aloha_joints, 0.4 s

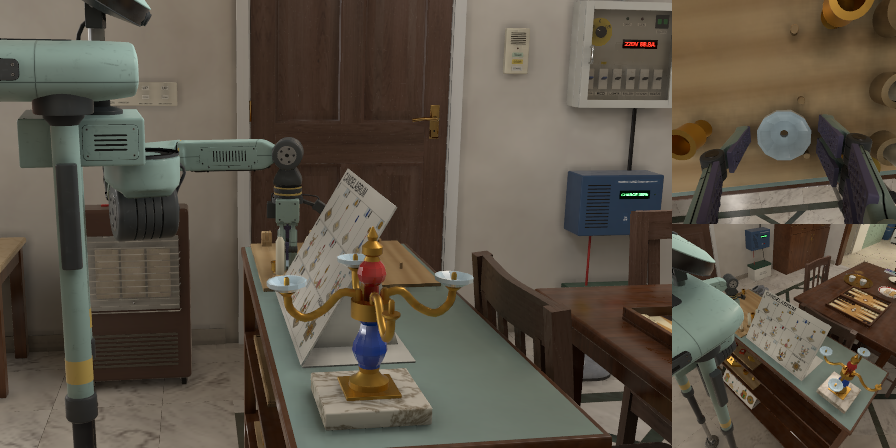R joints -99 96 85 115 82 92 -2, 562 288 30, 0 0 -100, -25 -97 0, 70. Torso joints 617. Base. Camera 135 -1543 515, 28 94 -21, 96 -28 2
[-1.719, 1.677, 1.477, 2.009, 1.438, 1.608, -0.043, 0.58, 0.617, 0.000, 0.000, 0.000]

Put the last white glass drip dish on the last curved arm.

[-1.720, 1.678, 1.476, 2.009, 1.437, 1.608, -0.043, 0.38, 0.617, 0.000, 0.000, 0.000]
